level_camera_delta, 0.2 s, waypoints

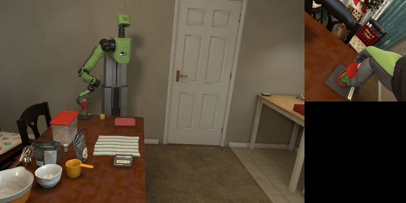R -569 642 2010, 1 100 0, -99 1 -15, 62, tips 15 7 125, 21 84 126, 3 85 126, -13 80 122. Base. Camera 773, 2 28 96, 100 -6 0

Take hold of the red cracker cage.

R501500501501452497505t499497500i500503500m500502500r500508500 B500500500
